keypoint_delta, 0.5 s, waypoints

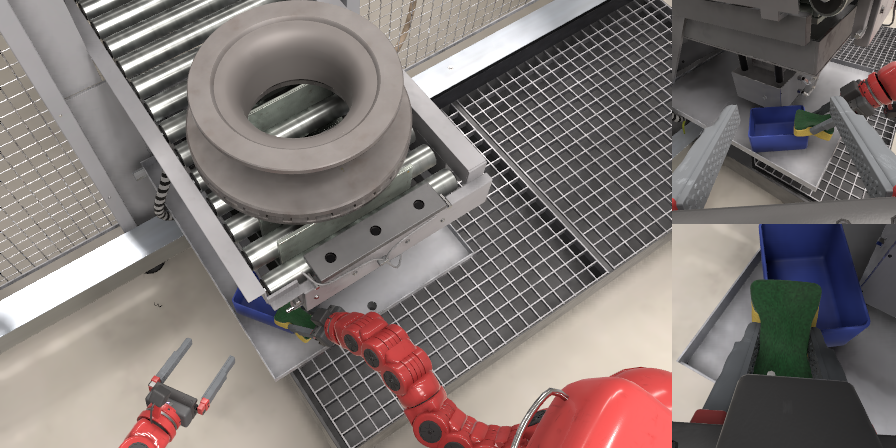R -102 1474 542, -61 69 39, 54 0 84, 40. L -254 1234 386, 39 32 86, 92 -5 -40, 80. Camera 1868, -1 88 47, 100 1 0

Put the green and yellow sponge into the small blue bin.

R470500530502500504498500496 L499500501502500498503500500
